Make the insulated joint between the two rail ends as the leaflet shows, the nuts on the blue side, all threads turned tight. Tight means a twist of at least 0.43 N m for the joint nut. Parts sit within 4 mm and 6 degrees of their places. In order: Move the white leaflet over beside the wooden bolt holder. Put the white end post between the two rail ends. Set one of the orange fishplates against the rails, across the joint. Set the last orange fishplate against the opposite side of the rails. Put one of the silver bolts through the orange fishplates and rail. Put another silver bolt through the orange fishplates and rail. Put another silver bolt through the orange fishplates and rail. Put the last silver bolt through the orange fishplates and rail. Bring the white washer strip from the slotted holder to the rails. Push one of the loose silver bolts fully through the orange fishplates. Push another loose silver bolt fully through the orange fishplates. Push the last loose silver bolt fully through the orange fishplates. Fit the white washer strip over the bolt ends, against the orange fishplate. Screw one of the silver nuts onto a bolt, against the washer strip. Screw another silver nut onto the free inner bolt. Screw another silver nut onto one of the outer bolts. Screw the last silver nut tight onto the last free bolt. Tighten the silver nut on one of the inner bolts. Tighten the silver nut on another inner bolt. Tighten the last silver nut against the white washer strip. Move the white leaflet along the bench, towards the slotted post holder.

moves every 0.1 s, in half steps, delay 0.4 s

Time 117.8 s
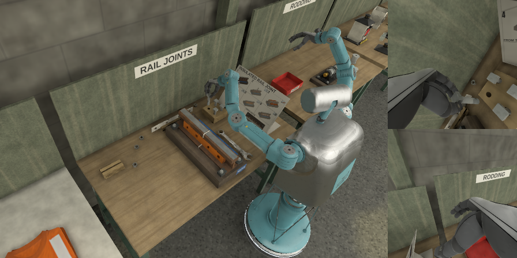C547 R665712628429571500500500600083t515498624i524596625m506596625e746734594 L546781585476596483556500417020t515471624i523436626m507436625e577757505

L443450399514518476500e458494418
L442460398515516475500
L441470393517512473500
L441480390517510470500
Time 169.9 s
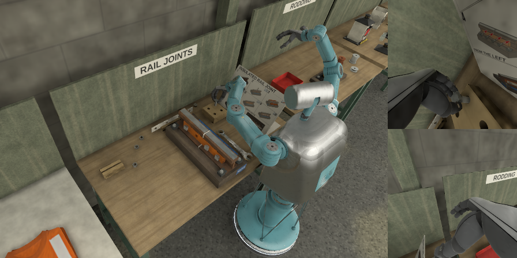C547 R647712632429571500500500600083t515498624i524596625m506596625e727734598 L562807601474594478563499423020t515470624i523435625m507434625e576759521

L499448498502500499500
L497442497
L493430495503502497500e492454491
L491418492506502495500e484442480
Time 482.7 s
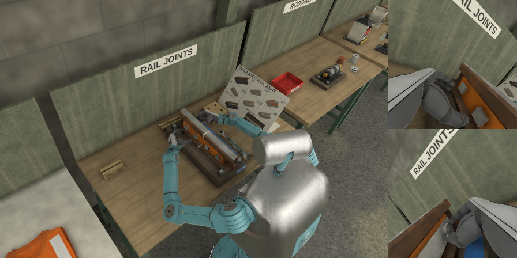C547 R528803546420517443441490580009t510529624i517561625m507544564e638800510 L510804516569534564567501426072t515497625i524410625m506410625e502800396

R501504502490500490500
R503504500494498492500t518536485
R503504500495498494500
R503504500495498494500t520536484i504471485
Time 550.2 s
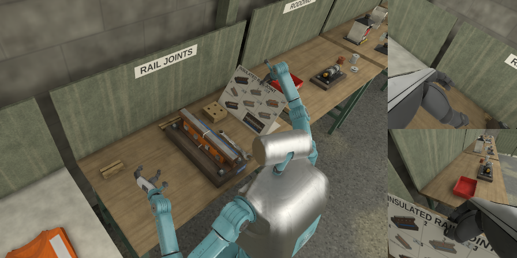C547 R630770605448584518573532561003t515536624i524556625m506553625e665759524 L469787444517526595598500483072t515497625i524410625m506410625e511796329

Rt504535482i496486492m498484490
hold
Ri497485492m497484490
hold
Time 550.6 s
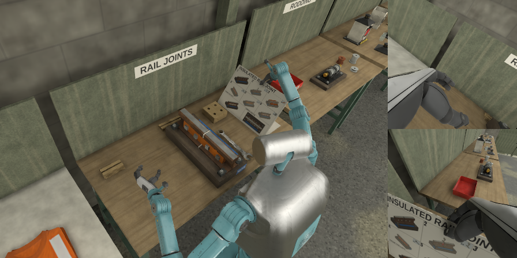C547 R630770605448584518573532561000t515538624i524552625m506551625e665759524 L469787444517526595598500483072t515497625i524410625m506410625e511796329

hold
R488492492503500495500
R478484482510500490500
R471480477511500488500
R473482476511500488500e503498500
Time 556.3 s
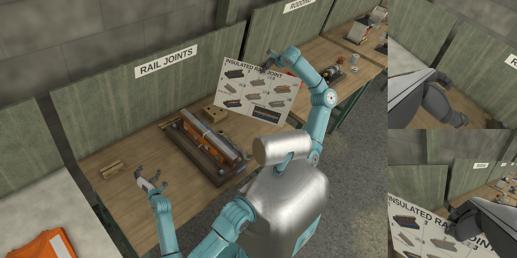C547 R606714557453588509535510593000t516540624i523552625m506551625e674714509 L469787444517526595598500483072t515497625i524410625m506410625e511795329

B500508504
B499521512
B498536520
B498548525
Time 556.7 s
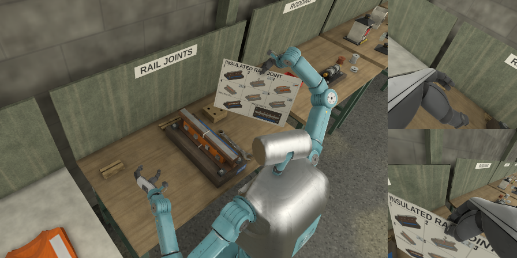C547 R606714556453588508534510594000t516540624i523552625m506551625e675714509 L469787444517526595598500483072t515497625i524410625m506410625e511795329

B498554529
B497556530
B497554529
B498548526
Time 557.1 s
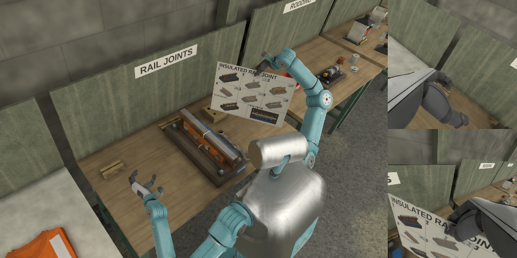C547 R595714550452588506531510595000t516540624i523552625m506551625e664714505 L461787433513526596599500486072t515497625i524410625m506410625e507795320

B498538521
B499524513
B500510505
R507500505 B501508505
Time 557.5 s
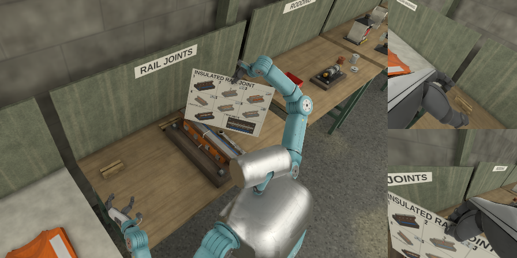C547 R562714529452588502522510597000t516540624i523552625m506551625e636714491 L440787401505526597600500495072t515497625i524410625m506410625e497795293

B503518511
B505534520
B506547526
B507555530
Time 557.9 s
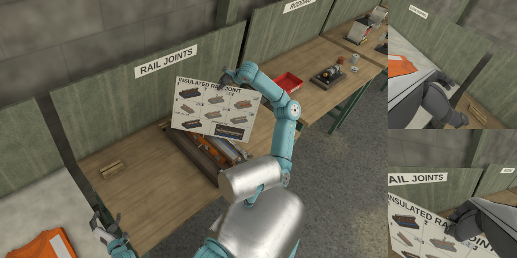C547 R547713518452588500518510598000t516540624i523552625m506551625e623714483 L431787385501525597600500499072t515497625i524410625m506410625e492795279

B507558532
B507556531
B506549528
B505539522
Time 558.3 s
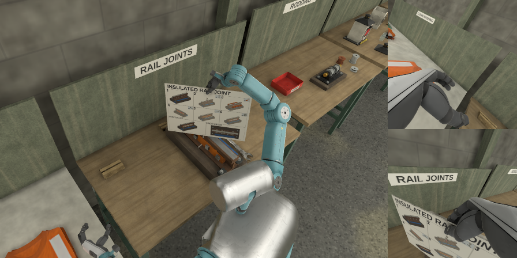C547 R529714507452588497512510599000t515540624i523552625m506550624e607714476 L420787368495526597600500505072t515497625i524410625m506410625e487795265

B503526515
B501511507
hold
hold
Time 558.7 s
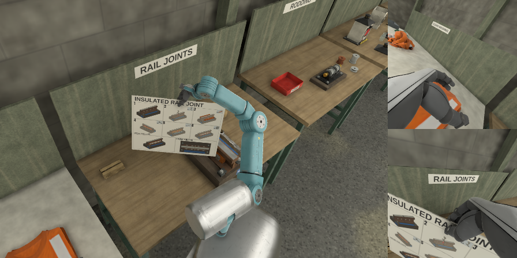C547 R497713483453588493503510599000t515540624i523552625m506551625e578714460 L402787334486526596599500514072t515497625i524410625m506410625e479795239

hold
hold
hold
hold
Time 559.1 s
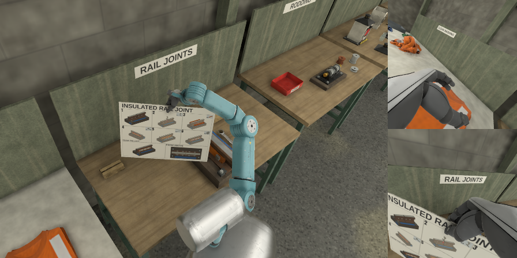C547 R489713476453588491500510600000t515540624i523552625m506551625e570714455 L398787324484526595599500517072t515497625i524410625m506410625e477795231

hold
hold
R502500465500488500500t503532484m498483490
R506506428500476500500
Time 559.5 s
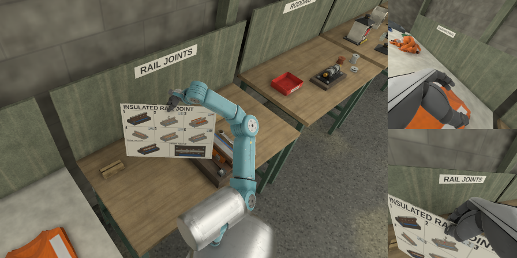C547 R489713476453588491500510600000t515540624i523552625m506551625e570714455 L398787325484526595599500517072t515497625i524410625m506410625e477795231

R507518401500468500500
R506532391500464500500
R506550394500462500500
R508566400500464500500
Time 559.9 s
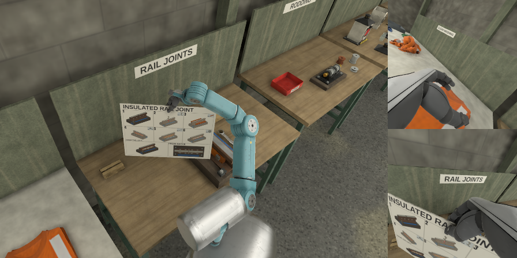C547 R489714474453588490497510599000t515540624i523552625m506551625e571714455 L398787325484526595599500517072t515497625i524410625m506410625e477795231

R509580410499468498500
R508592421499472498500
R506602435498478501500
R506604451498482501500
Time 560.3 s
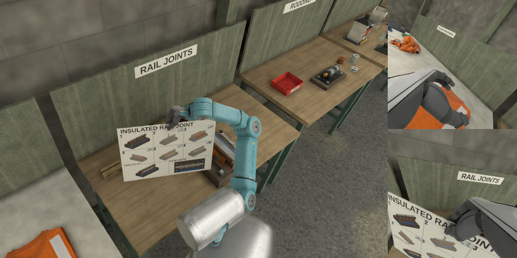C547 R490721451457588479472509596000t515540624i523552625m506551625e575718458 L398787325484526595599500517072t515497625i524410625m506410625e477795231

R504590471499488498500
R501568486
R501538494
hold
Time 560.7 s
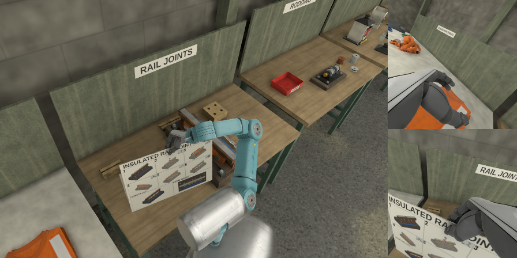C547 R492740434462588472454508588000t515540624i523552625m506551625e579726461 L398787325484526595599500517072t515497625i524410625m506410625e477795231

hold
hold
hold
R498510501497498500500
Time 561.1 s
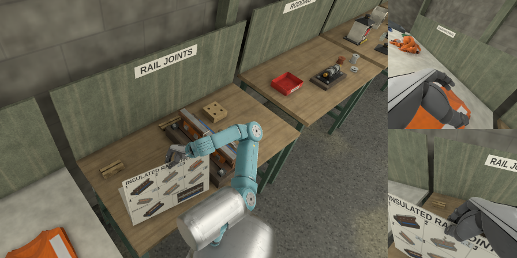C547 R493755430464588469449509586000t515540624i523552625m506551625e580733463 L398787325484526595599500517072t515497625i524410625m506410625e477795231

R500524503493498498500
R500530503492498496500
R500530503492500496500
R496526508491500495500
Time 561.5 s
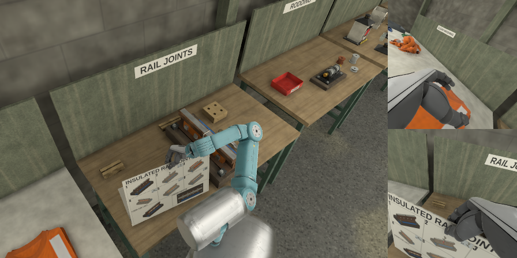C547 R493755430464588469449509586000t515540624i523552625m506551625e580733463 L398787325484526595599500517072t515497625i524410625m506410625e477795231

R491524515488500495500
R488520523488500495500
R486516527489500493500
R485518525488498492500
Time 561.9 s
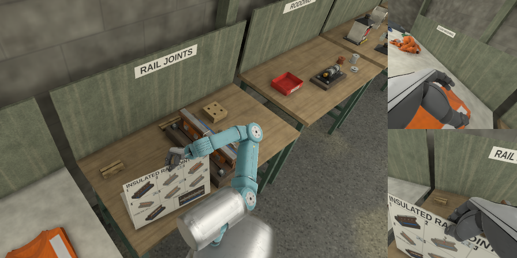C547 R492761430466587464449515584000t515540624i523552625m506551625e582736464 L398787325484526595599500517072t515497625i524410625m506410625e477795231

R486518524489498493500
R488518520492500494500
R488518517492500494500e492496499
R490516516492500494500
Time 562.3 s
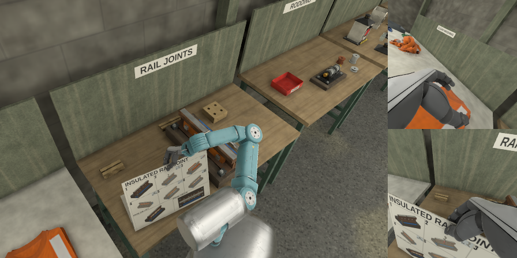C547 R490765434469585457449524583000t515540624i523552625m506551625e582739464 L398787325484526595599500517072t515497625i524410625m506410625e477795231

R491516515492500494500
R492516512492500494500
R492516512493500495500
R495508509
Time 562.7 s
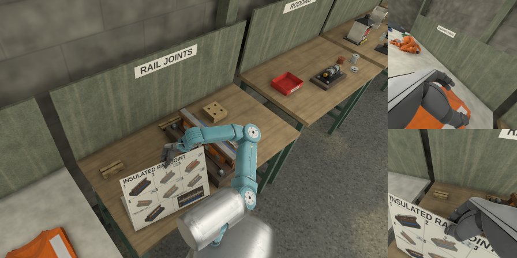C547 R487767439473583451450532581000t515540624i523552625m506551625e580739465 L398787325484526595599500517072t515497625i524410625m506410625e477795231

R498504504499500498500
hold
hold
R498500501500500500500t502532483i496485492m498484489
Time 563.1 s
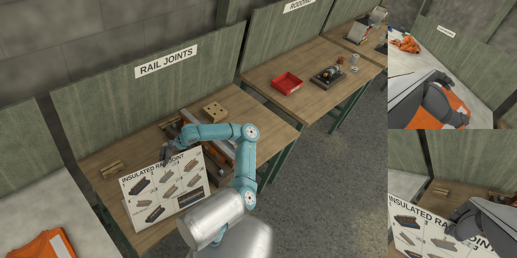C547 R485770442476581446452538579000t515539624i523552625m506550625e579739465 L398787325484526595599500517072t515497625i524410625m506410625e477795231

hold
hold
R500498500
hold
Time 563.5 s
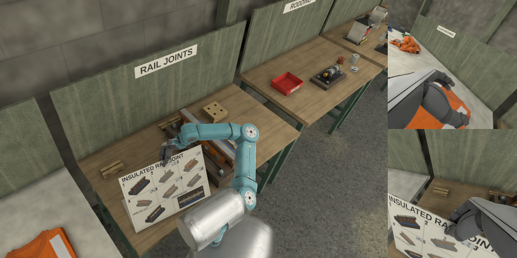C547 R485770443476580445452539578000t515539624i523552625m506550625e578739465 L398787325484526595599500517072t515497625i524410625m506410625e477795231

R500500500500500500500t501533483i492486493m498485491
R500500500
hold
Rm498484490
Rt501526488i493488494m499488492
Rt500509497i497496499m500496498
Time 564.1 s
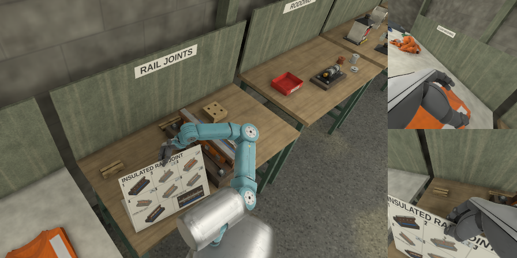C547 R485770443477580445452539578000t516539624i527551624m507550625e578739465 L398787325484526595599500517072t515497625i524410625m506410625e477795231

Rt500499500i501500500m499500500
Rt500498500i501501500m499501500
Rt500498499i501501499m500501499
Rt500498499i501502499m500502499
Rt500495500i501506500m500507500
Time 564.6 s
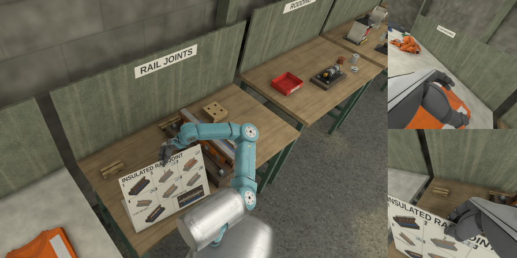C547 R485770443477580445452539578000t516538624i526552625m507551625e578739465 L398787325484526595599500517072t515497625i524410625m506410625e477795231

R500500500t499490500i500513500m499515500
Rt499490501i498515501m500515501
Ri497510501
hold
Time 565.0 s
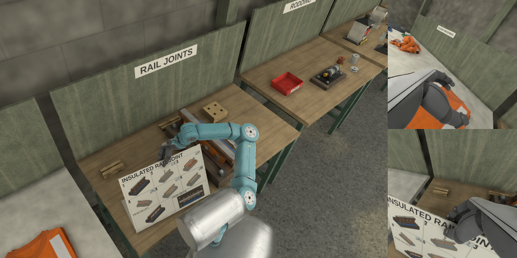C547 R485770443477580445452539578003t516535623i528554624m506553625e578739465 L398787325484526595599500517072t515497625i524410625m506410625e477795231

Rt500499500i497501500m500501500
Ri498500500
hold
hold
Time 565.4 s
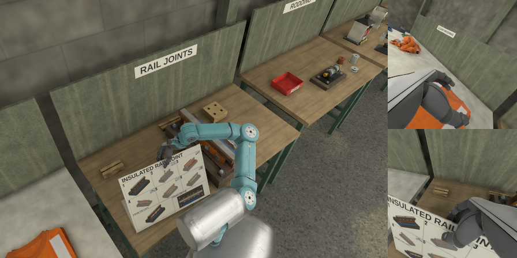C547 R485770443477580445452539578028t515525624i526568625m506568625e578739465 L398787325484526595599500517072t515497625i524410625m506410625e477795231

R496484508t500497500i500503500m500503500
R491468518t500491500i500508500m500508500
R488460520t500486500i500514500m500514500
R488458520t500483500i500517500m500517500
R489456522501500502500t500486500i500513500m500513500
R488456523504502505500i500508500m500508500
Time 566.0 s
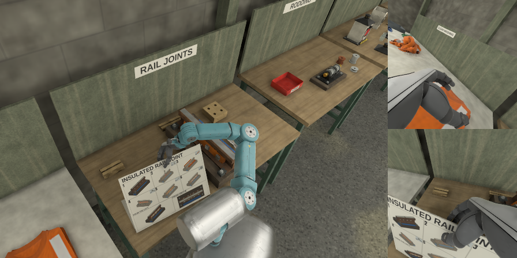C547 R485769444476580445452539578029t515525624i524569625m506569625e578739465 L398787325484526595599500517072t515497625i524410625m506410625e477795231

R489448527507506512500
R491440533511510520500
R495428541517514527500
R500420547521520535500e532494495
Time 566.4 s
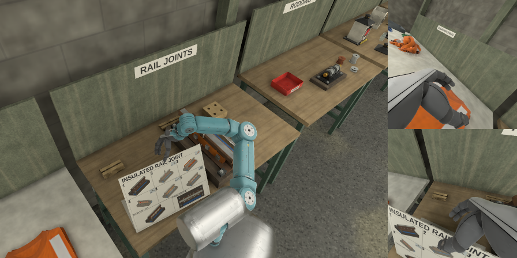C547 R482760448476580446452539578063t515508624i524586625m506586625e575736465 L398787325484526595599500517072t515497625i524410625m506410625e477795231

R505416550520522538500
R511418548519522536500
R512432540513518528500
R511452530508514519500
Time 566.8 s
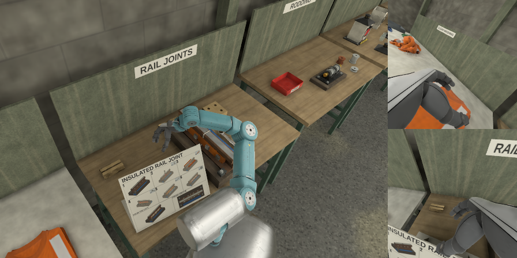C547 R480747455462581454453526584070t515504624i524589626m506589625e576734464 L398787325484526595599500517072t515497625i524410625m506410625e477795231

R506476516505508512500
R502492506
R500500500500500500500
hold
